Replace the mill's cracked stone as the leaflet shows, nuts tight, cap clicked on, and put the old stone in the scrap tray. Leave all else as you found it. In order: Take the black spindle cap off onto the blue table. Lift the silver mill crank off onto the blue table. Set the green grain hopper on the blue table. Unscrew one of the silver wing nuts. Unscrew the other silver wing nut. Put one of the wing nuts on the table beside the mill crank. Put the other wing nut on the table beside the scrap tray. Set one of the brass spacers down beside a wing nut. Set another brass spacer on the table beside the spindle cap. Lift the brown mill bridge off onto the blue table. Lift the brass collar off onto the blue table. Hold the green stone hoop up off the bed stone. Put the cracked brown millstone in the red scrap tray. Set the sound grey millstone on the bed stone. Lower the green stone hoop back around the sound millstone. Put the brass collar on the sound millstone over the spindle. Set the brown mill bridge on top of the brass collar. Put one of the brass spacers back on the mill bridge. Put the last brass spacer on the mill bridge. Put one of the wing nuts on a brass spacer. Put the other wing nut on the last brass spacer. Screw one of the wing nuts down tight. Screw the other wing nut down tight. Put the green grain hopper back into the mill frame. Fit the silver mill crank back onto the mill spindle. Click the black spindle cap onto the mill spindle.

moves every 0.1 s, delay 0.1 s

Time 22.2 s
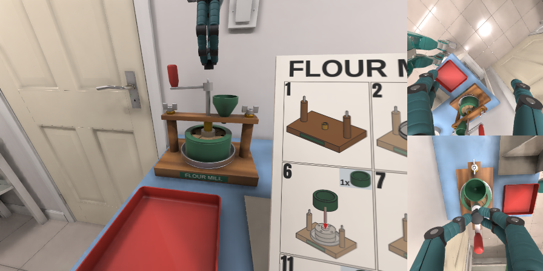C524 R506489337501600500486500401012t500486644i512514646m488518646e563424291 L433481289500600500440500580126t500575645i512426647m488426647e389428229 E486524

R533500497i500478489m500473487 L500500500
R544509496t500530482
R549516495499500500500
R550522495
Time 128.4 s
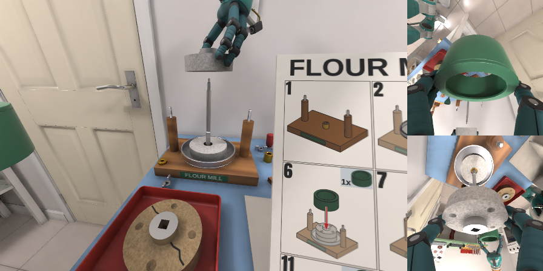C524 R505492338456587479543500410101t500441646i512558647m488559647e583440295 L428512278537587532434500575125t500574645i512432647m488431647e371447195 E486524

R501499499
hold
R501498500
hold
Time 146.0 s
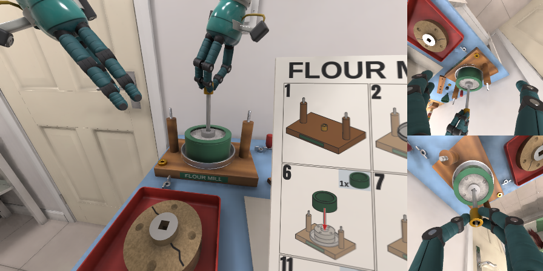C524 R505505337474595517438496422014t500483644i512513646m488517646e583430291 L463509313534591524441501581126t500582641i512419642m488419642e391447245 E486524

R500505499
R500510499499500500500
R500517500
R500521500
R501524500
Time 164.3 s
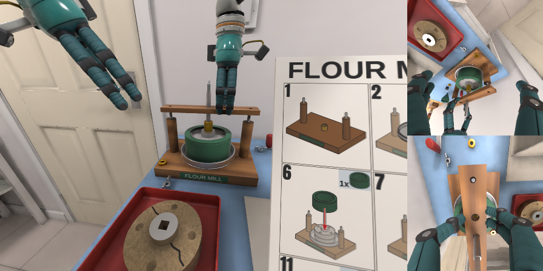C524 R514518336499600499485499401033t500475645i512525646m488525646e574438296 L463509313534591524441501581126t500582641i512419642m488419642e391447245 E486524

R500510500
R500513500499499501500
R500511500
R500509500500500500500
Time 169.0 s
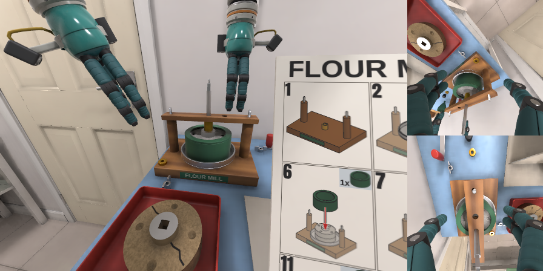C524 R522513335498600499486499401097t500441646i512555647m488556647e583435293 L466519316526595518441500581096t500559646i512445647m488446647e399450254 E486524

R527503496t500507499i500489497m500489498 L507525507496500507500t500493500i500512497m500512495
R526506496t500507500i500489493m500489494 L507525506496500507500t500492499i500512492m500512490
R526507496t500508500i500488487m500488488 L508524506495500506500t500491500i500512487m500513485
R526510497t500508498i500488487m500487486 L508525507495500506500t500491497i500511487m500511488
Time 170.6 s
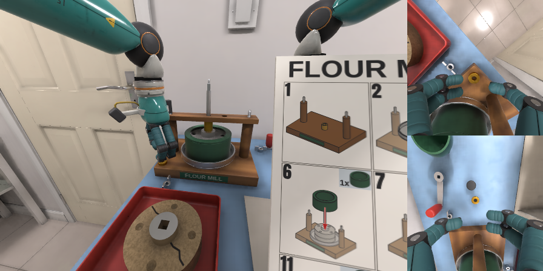C524 R558539330501600499485500401037t500471630i512526631m488525631e606445287 L473548323500600500441500581040t500530630i512473631m488473630e426464270 E486524

R505527500501500499500
R503525499e494508506
R501520499
R501513500
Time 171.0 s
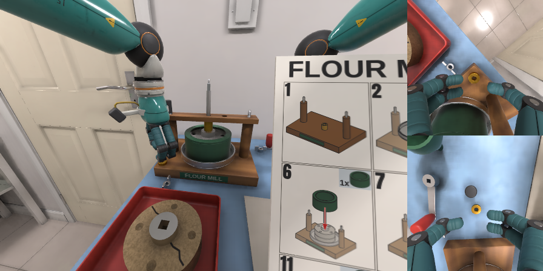C524 R560550330502600500485500401036t500473630i512527631m488526631e604449289 L473548323500600500441500581037t500528629i512473631m488473630e426464270 E486524

R501510500
R500505500
hold
R500500500
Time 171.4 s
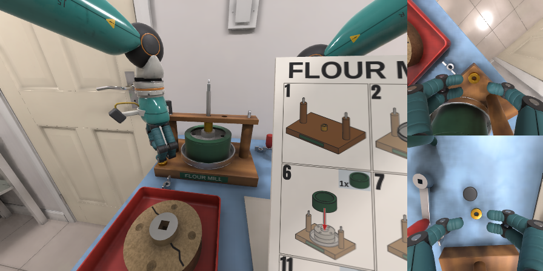C524 R560553330502600500485501401036t500473630i512527631m488526631e603450290 L473548323500600500441500581037t500528629i512473631m488473630e426465270 E486524

hold
hold
R499505500 L500506500
R499510500 L500511500
R499514500 L501515500
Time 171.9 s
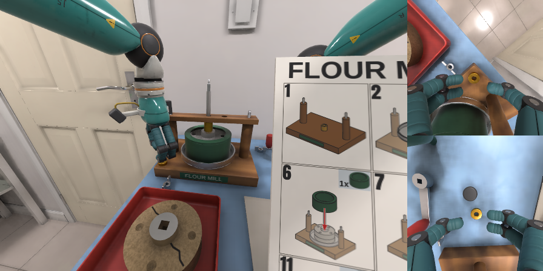C524 R559555330502600500485501401036t500473630i512527631m488526631e603452291 L473549323500600500441500581037t500528629i512473631m488473630e427466271 E486524

R500514500t500504500i500496500m500496500 L501514500t500497500i500504500m500504500
R500511500t500505500i500495500m500495500 L500511500t500496500i500505500m500505500
R500506500i500495500m500495500 L499507500t500496500i500505500
R500503500t500503500i500495500m500495500 Lt500497500i500505500m500505500
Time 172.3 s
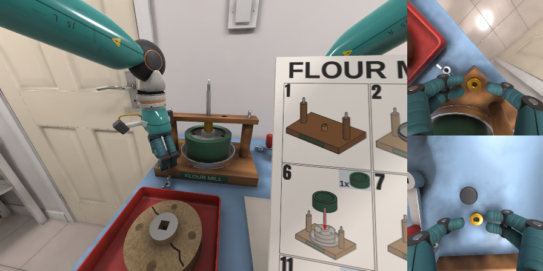C524 R559560330502600500485501401029t500476630i512523631m488523631e601454292 L474554323500600500441500581031t500525629i512477631m488477630e428469271 E486524

Rt500502500i500495500m500495500 L500501500t500498500i500505500m500505500
Rt500502500i500495500m500495500 Lt500498500i500505500
Rt500503500i500495500m500495500 Lt500497500i500505500m500505500
Rt500504500i500495500m500495500 Lt500496500i500505500m500505500
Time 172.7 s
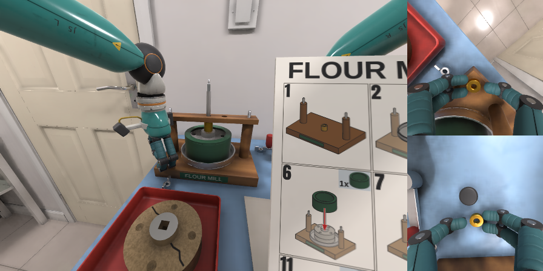C524 R559561330502600500485501401021t500479630i512518631m488517631e601454292 L473555323500600500441500581023t500522629i512482631m488482630e428469271 E486524

Rt500504500i500495500m500495500 Lt500496500i500505500
Rt500504500i500495500m500495500 Lt500496500i500505500m500505500
Rt500500499i500500499m500499499 Lt500500499i500501500m500501500
Rt500502498i500498498m500498498 Lt500499498i500502498m500501499
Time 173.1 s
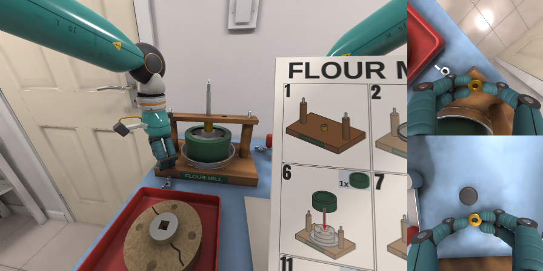C524 R559560330502600500485501401015t500481631i512514631m488514632e601454292 L474555323500600500441500581016t500519630i512486632m488485631e428469271 E486524

Rt500504497i500497498m500497498 Lt500496497i500503497m500503498
R500497500m500496498 L500496500
R500492500t500505498i500496498m500495498 L500492500t500495498i500504498m500504498
R500488500i500495498 L500488500
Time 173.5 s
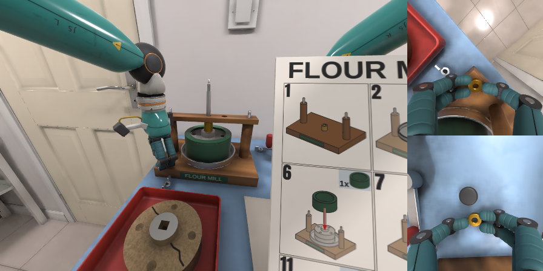C524 R559560330502600500485501401015t500481629i512514631m488514631e602453291 L474554323500600500441500581016t500519629i512486630m488485630e427468271 E486524

R500488500 L500488500
R500489500 L500489500t500496499
R499492500 L500492500
R500495500 L500496500
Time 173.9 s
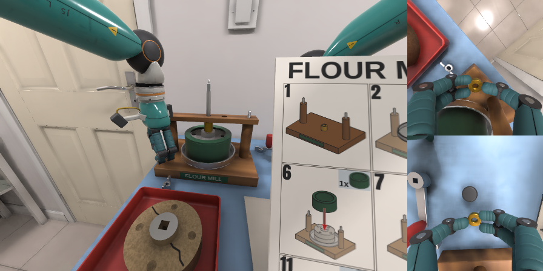C524 R559555330502600500485501401015t500481630i512513631m488514631e603451290 L473549323500600500441500581016t500519629i512486631m488485630e427465270 E486524

R500498500
hold
hold
R499494500 L500492501
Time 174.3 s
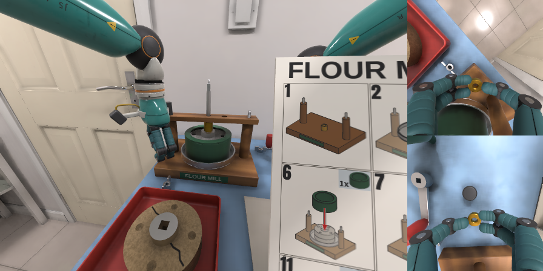C524 R559554330502600500485501401015t500481630i512513631m488514631e603451290 L474549323500600500441500581016t500519629i512486631m488485630e427465270 E486524

R497485501 L498483502
R493473501 L494470505
R488466501e496482497 L489462509
R480459502 L486456515
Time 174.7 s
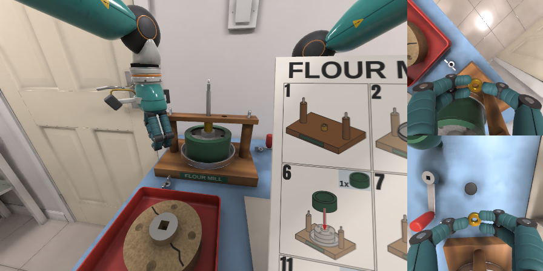C524 R556544331502600501485501401015t500481630i512513631m488514631e603446289 L471537326500600500441500581016t500519629i512486631m488485630e425459270 E486524

R475457503 L485455520
R472456503 L491455524
R471458503 L502461524
R470459504 L516470521
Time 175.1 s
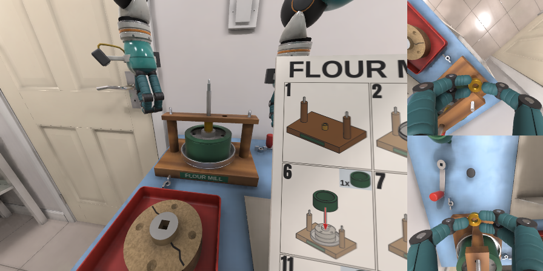C524 R545525332502600500485501401015t500481630i512513631m488514631e598438289 L468518335500600500441500581016t500519629i512486631m488485630e431453270 E486524

R469462504 L525481516
R471471503 L525496510
R474481502500500499500 L520506505
R482496502 L510511502
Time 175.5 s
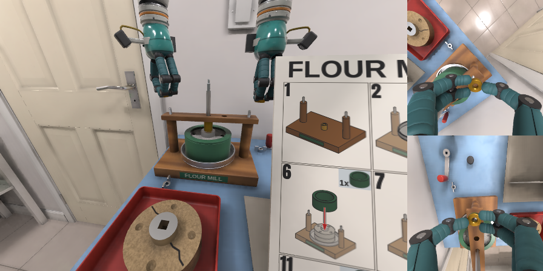C524 R533512333502600500485500401015t500481630i512513631m488514631e589434290 L477515340500600499442500581016t500519629i512486631m488485630e445455273 E486524

R489506502e489500504 L503511501
R496511501e494502503 L500508500
R499510500e498502502 L501505500
R501508500
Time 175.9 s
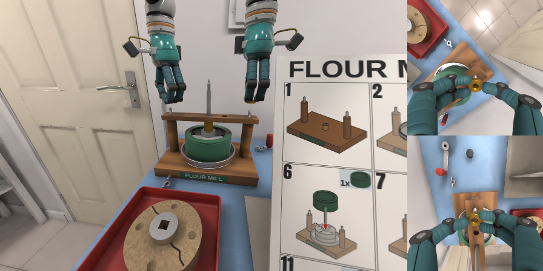C524 R530515333503600500485501401015t500481630i512513631m488514631e586434292 L478518340500600500441500581016t500519629i512486631m488485630e445456273 E486524

R500505500
hold
hold
hold
